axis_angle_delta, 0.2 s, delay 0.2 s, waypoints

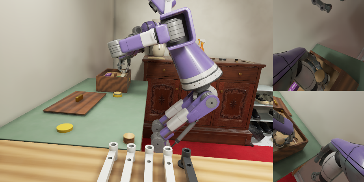R 400 -340 956, 0 1 -100, 88 47 0, 26, tips 15 26 124, 24 67 125, 6 68 125, -10 40 66. L 383 -163 858, 10 10 -99, -94 34 -6, 27, tips 14 -25 124, 24 -68 125, 6 -67 125, -10 -43 56. Base. Camera 169 1154 1072, 8 -96 -27, -99 -9 4

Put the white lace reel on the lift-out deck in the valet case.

right position: 0.0 0.0 0.1; rotation: -0.34 -0.21 0.92 0.4; gripper: 2.6; thumb: 0.0 0.0 0.1; index: 0.0 0.0 0.0; middle: 0.0 0.0 0.0; ring: 0.0 0.0 0.0
left position: -0.1 -0.1 -0.6; rotation: 0.61 0.79 0.07 0.4; gripper: 1.3; thumb: 0.2 -0.9 -0.2; index: -0.1 0.6 -0.1; middle: 0.0 0.4 -0.2; ring: 0.0 0.1 0.1
base: 0.0 0.0 0.0
